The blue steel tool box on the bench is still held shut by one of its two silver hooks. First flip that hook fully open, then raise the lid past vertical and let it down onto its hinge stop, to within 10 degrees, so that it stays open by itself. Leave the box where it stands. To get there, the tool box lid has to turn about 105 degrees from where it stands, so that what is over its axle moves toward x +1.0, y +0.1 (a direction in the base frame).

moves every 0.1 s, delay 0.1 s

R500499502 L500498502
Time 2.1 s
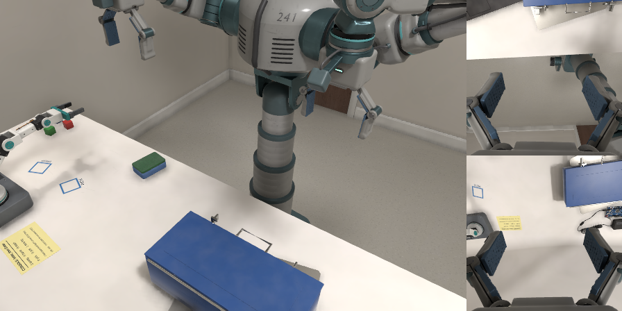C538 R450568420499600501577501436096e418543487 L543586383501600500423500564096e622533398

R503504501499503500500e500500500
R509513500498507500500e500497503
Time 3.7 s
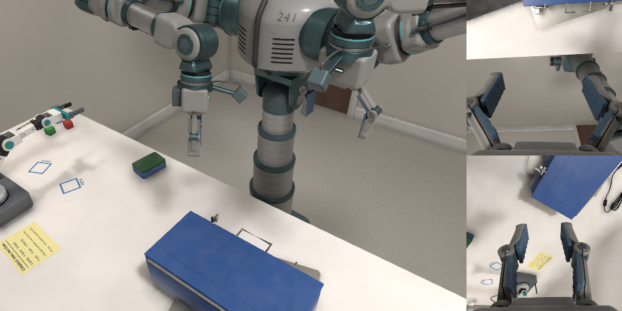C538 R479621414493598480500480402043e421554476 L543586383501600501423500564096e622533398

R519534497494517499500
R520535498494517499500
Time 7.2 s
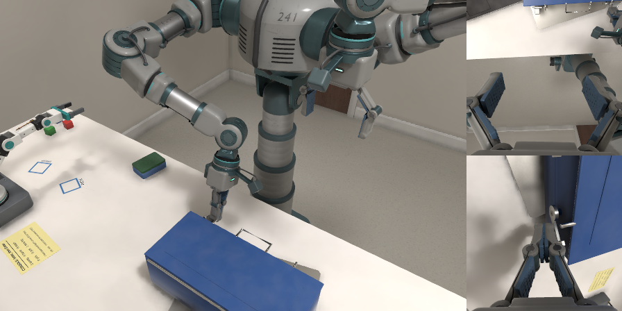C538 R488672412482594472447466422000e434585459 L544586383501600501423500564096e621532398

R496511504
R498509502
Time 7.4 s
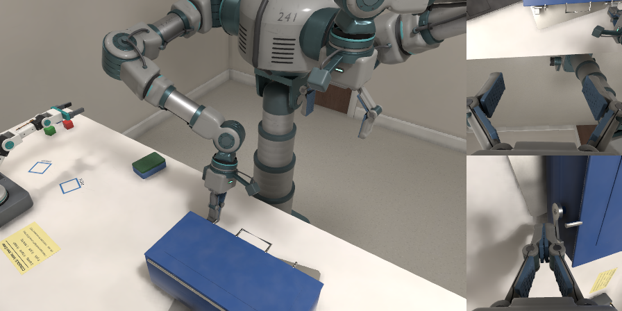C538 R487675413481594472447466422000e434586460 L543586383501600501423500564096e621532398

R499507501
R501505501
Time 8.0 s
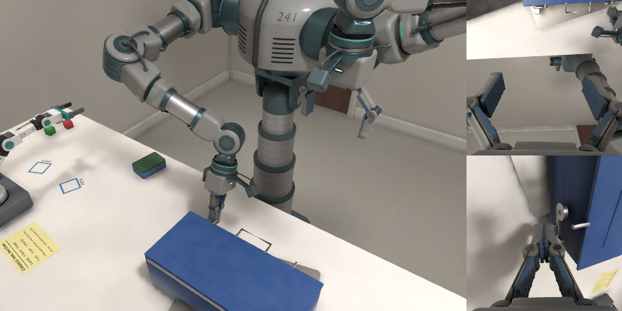C538 R487675413481594471447466422000e434588460 L543586383501600501423500564096e621532398

R523461501497500499500e508479492
R529463495497500498500e515480488
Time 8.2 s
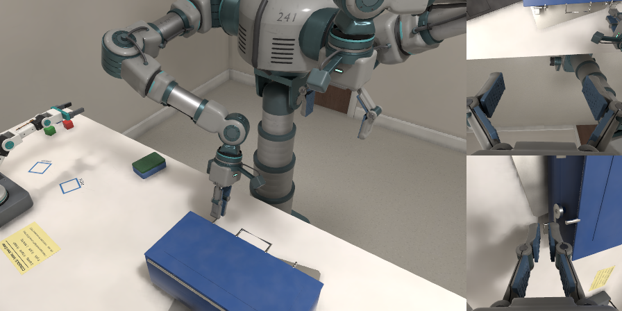C538 R491668414482594470447465423020e434585459 L543586383501600501423500564096e621532398

R533468488497500498500e522486485
R535474483497500499500e528494483
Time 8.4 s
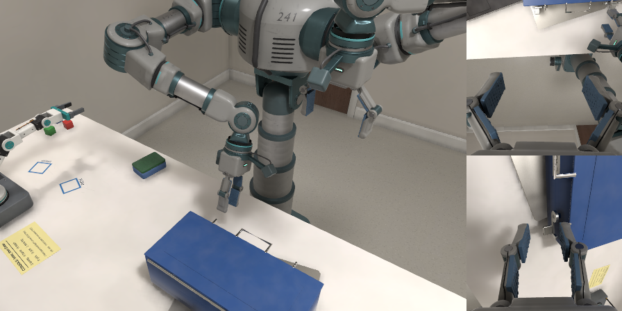C538 R498660412483593467446463424038e437580457 L544586383501600501423500564096e621532398

R535481480498500499500e528499484 L500499501
R529491481498500499500e525503487
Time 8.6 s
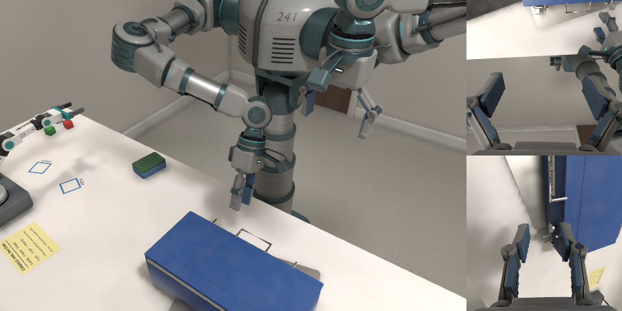C538 R506656407484592465446462425038e443578454 L543586383501600501423500564096e621532398

R520499485498500499500e519506491
R509501493498500499500e511503495
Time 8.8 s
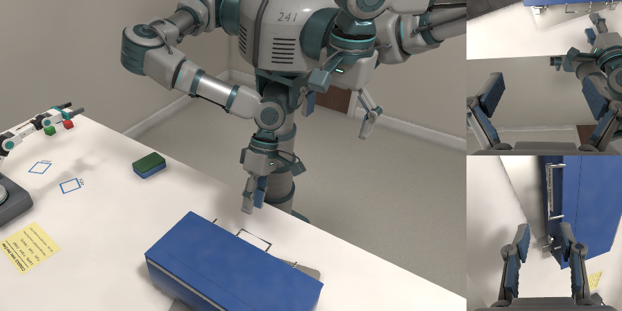C538 R512655403484592465446462425038e449579451 L544586382501600501423500564096e621532398

R502500499e502502499
Re500501500
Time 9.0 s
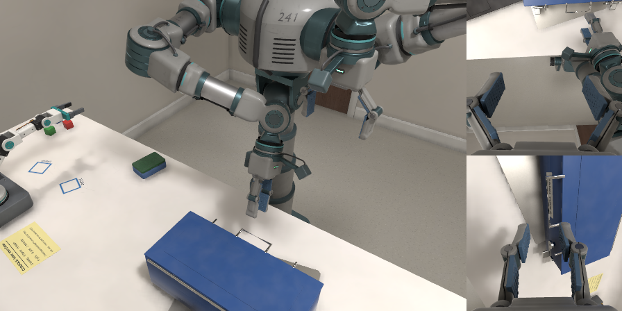C538 R513655402485592464446462425038e451579449 L544586382501600501423500564096e621532398

hold
hold
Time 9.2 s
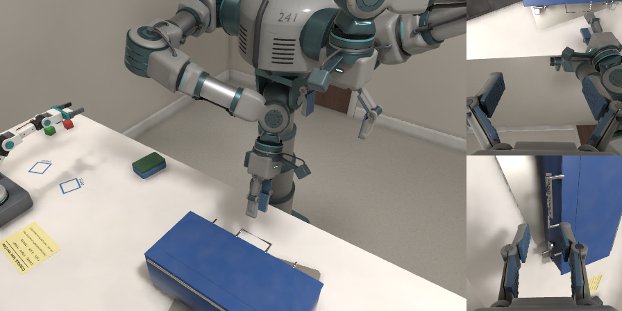C538 R513655402485592464445462426038e451579449 L543586383501600501423500564096e621532398

hold
R498506498497498500491
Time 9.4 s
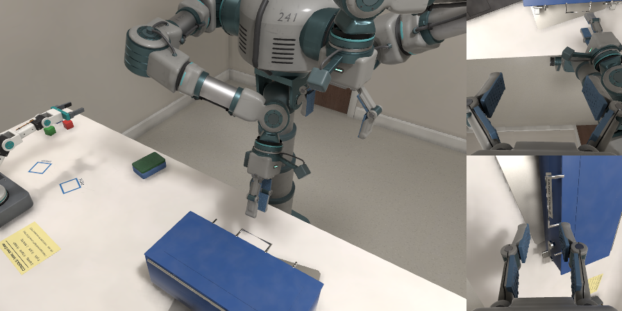C538 R513655402485592463445461426038e451579450 L544586383501600501423500564096e621532398

R496515495493497501500
R495521491490496501500
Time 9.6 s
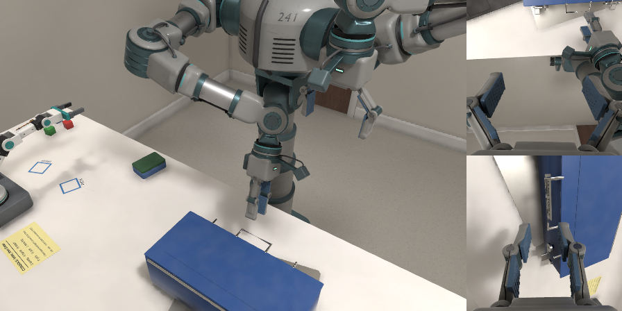C538 R513658401485591460447459426030e451580450 L544586383501600501423500564096e621532398

R495523488489495501500
R496519490491495500500
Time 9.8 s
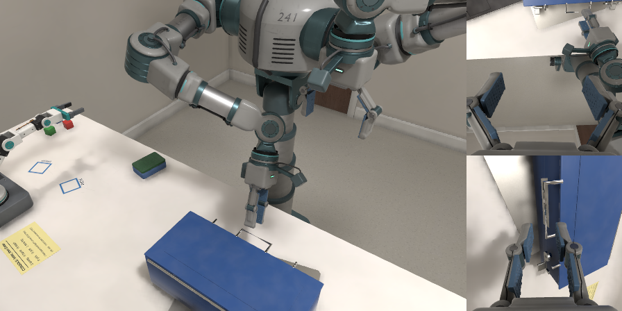C538 R512663398486587453450453428029e450583450 L544586383501600501423500564096e621532398

R498512493493496500471
R499505497
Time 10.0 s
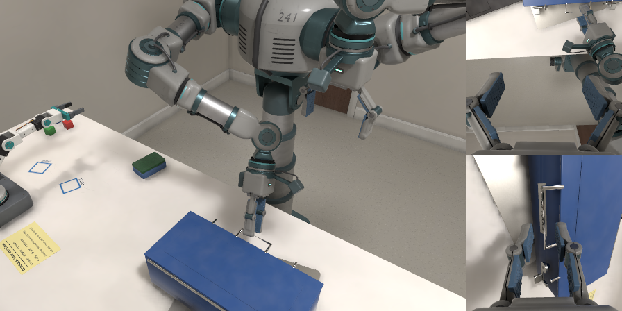C538 R511668395488584446452448429021e450587450 L543586383501600501423500564096e621532398

R500501500
hold
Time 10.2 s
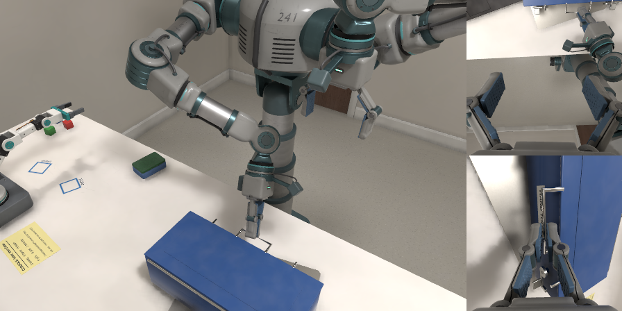C538 R511668395488583446453447429006e450587450 L543586383501600501423500564096e621532398

hold
R500493500501500499500
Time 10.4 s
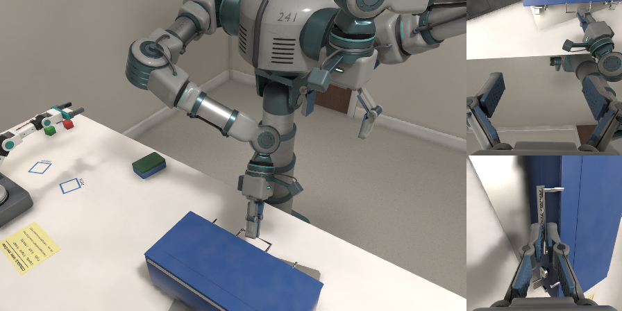C538 R511668395488583446452447430006e450588450 L544586383501600501423500564096e621532398

R499485499502500498500
R498476498503499497500
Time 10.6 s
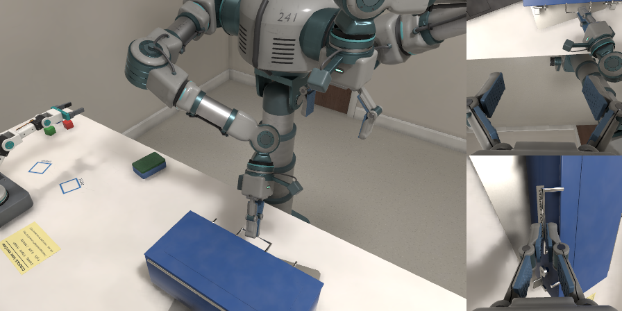C538 R511667395489584447452449429006e450587451 L544586383501600501423500564096e621532398

R497469496504499497500
R495464493505500496500
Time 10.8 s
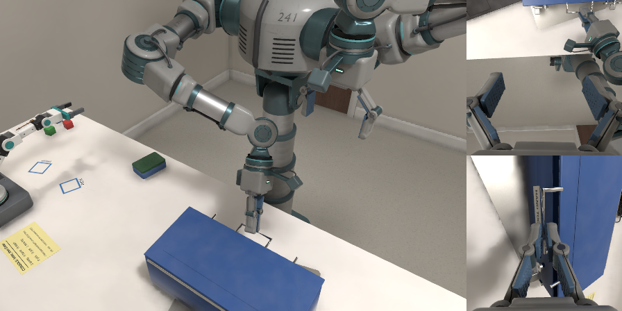C538 R510661394491586450450453427006e448584451 L544586383501600501423500564096e621532398

R493461490505500496500
R491462488504499496500
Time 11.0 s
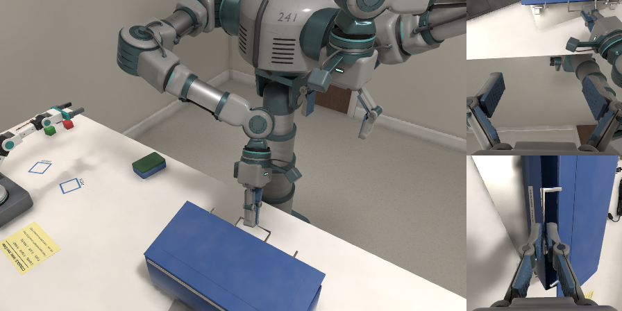C538 R509654393494589455449458425006e446580452 L544586383501600501423500564096e621532398

R490463485504499496500
R488465483503500497500
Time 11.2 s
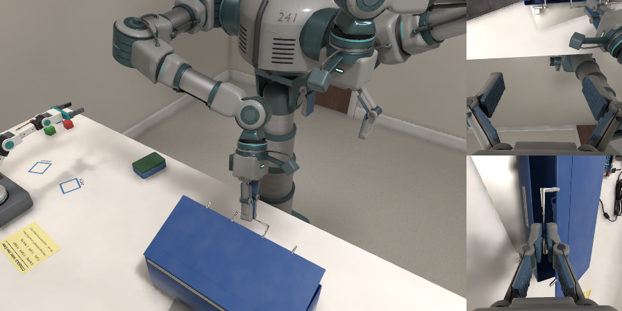C538 R507646390497591459448463423006e444575453 L544586383501600501423500564096e621532398

R486466480502500498500
R485469478501500498500
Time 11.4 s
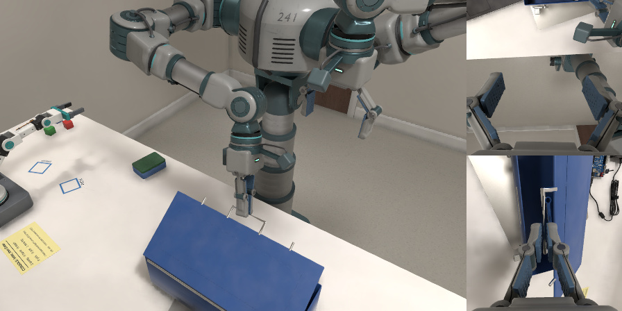C538 R505639386499592462447467422006e443572454 L543586383501600501423500564096e621532398

R484472477500500499500
R482475475
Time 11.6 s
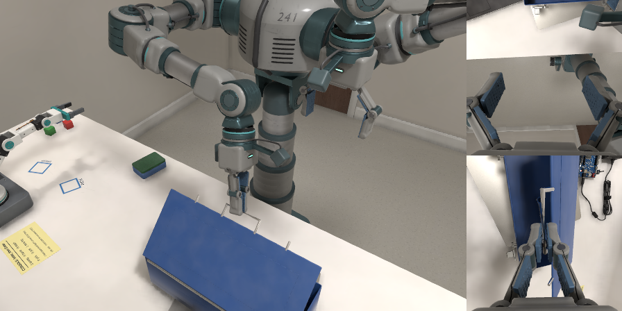C538 R501633381500593463447469421006e442570454 L544586383501600501423500564096e621532398

R481477473498500501500
R480481472496500502500
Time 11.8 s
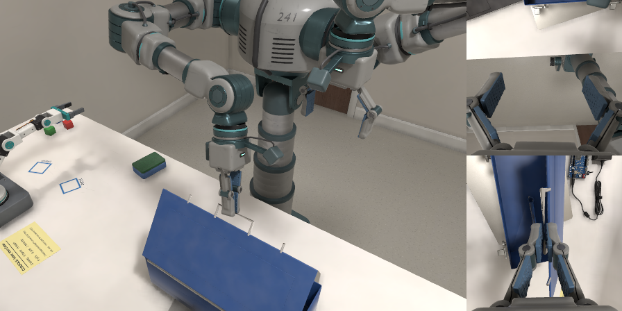C538 R497628375500593463447469421005e443568454 L544586383501600501423500564096e621532398

R480484472495500503500
R480487471494500504500
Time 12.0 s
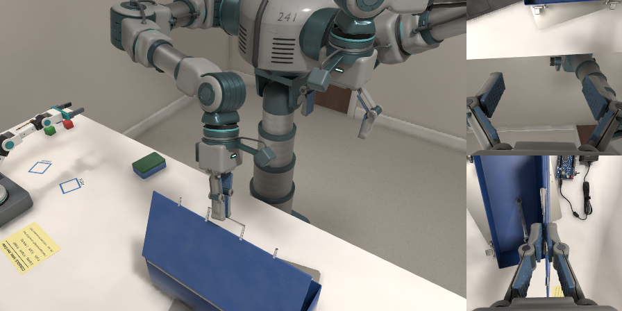C538 R493624369499592461447466422005e444567453 L543586383501600501423500564096e621532398

R479490471493500504500
R481493473492500505500
